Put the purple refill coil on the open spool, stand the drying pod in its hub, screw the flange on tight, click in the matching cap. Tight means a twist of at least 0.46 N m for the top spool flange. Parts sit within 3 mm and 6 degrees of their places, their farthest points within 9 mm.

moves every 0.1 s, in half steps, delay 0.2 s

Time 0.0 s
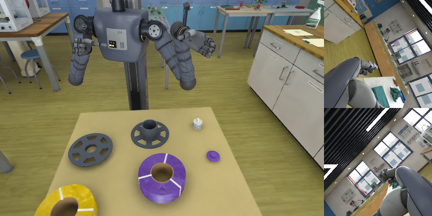C538 R431568447586486451449464422096t515488623i521606624m504606625r487607622l472604602e364649519 L533555417472490405406485529096t515512623i521394624m504394625r487393622l472396602e540634483

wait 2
Ri501500500r500489501l500498501
Ri502500500m501500500r500458494l502476507
Rm502500500r502436467l506446496
Rm502500500r503448447l507438468
Ri501500500r502476454l504461454
Rr501496475l502487462
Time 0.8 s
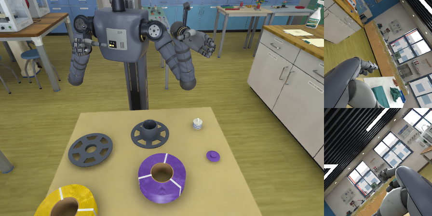C538 R431568447586486451449464422096t515488623i523605624m505606625r488552605l476565606e364649519 L533555417472490405406485529096t515512623i521394624m504394625r487393622l472396602e540634483

Rl500501484
Rt500501500i500499500m500499500r500500496l501500495
R497504494501500504500t500509501i500488501m500491500l501500497
R492510485504498510500t500511501i500485501m500488500
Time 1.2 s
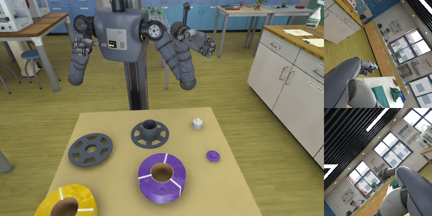C538 R431568447586486451449464422096t515488623i524605624m506606625r490540568l478539562e364649519 L533555417472490405406485529096t515512623i521394624m504394625r487393622l472396602e540634483

R486518475508498517500t500515501i500487500m500488500l500500499
R482526465509498525500t500512500i500496500m500488500
R478528458510496529500t500506500i500495500m500495500
R477532453511496533500t500504500m500495500
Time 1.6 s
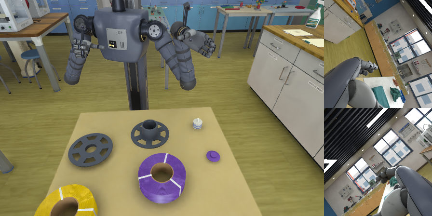C538 R430571443587496452454462420076t515501624i524590625m506594625r490540566l479539560e353643515 L533555417472490405406485530096t515512623i521394624m504394625r487393622l472396602e540634483

R476532452509498535500t500505500i500497500m500499500
R477534453509498535500t500513499i500496500m500495499r500500498l500500498e432426478
R479534452509496535500t500504500i500498500m500498500r500500501l501500500
R477534451508496536500t500497500i501500500r500500501
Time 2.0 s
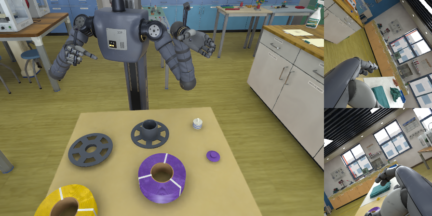C538 R425579433586521454466458416064t515508624i523587625m506588625r490540566l479539560e337628510 L533555417472490405406485530096t515512623i521394624m504394625r487393622l472396602e540634483

R476532452505498536500i500502500l500500501
R477532453505498536500
R479534452505498536500
R479534452505498536500
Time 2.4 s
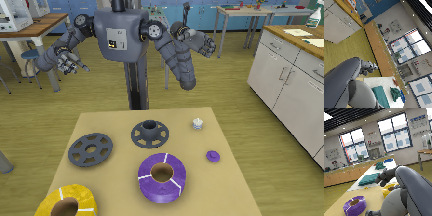C538 R419588422578546458480456413063t515509624i524586625m506586625r490540566l479539560e328613506 L533555417472490405406485529096t515512623i521394624m504394625r487393622l472396602e540634483

R481534452505496536500
R481536452504498537500
R481536452502498536500
R480536454501498534500
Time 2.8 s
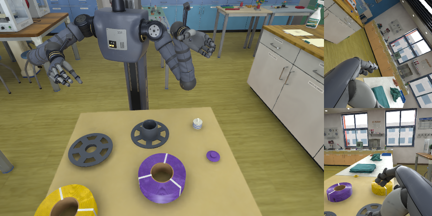C538 R414596412564567462494455411064t515508624i524586625m506586625r490540566l478539560e327603500 L533555417472490405406485529096t515512623i521394624m504394625r487393622l472396602e540634483

R480534454499498535500e511464474
R481536452498498537500
R481536452498498537500
R481538452499498535500
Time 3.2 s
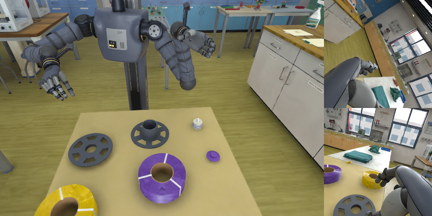C538 R409605401544582464508456410064t515508624i524586625m506586625r490540566l478539560e330596494 L533555417472490405406485529096t515512623i521394624m504394625r487393622l472396602e540634483

R483532457497498532500
R485530462497498530500
R486526469496500525500
R490520477498500518500
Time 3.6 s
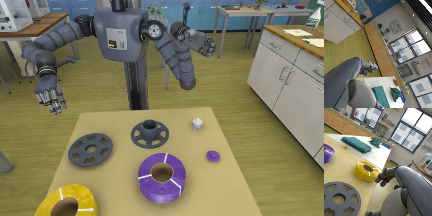C538 R404613391522590463521459411064t515508624i524586625m506586625r490540566l478539560e335592489 L533555417472490405406485529096t515512623i521394624m504394625r487393622l472396602e540634483

R495510486498500510500
R497502494498500504500
hold
R499500501
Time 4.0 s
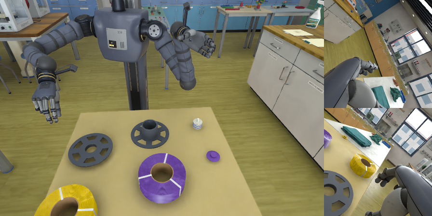C538 R402617386511592462526460412064t515508624i524586625m506586625r490540566l478539560e337592487 L533555417472490405406485529096t515512623i521394624m504394625r487393622l472396602e540634483

hold
B502500504
B506500515
B513500530
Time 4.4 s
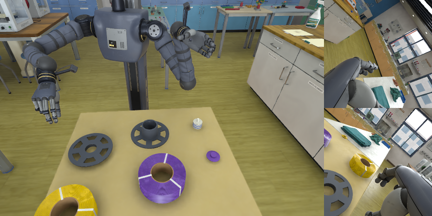C538 R402617386511592462526460412064t515508624i524586625m506586625r490540566l478539560e337592486 L533555417472490404405485529096t515512623i521394624m504394625r487393622l472396602e540634483

R504502496 L503502497 B519501544
L504502496 B524501555
R506502497 L504502499 B527502563
B530502569
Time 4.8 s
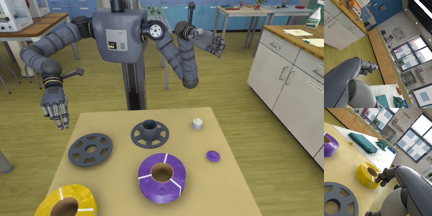C538 R422617374516592463537460416064t515508624i524586625m506586625r490540566l478539560e345592466 L548555421484490402403485517096t515512623i521394624m504394625r487393622l472396602e547634488

R501498501500498500500 B531502571
B530502569
B528502567
B526502560
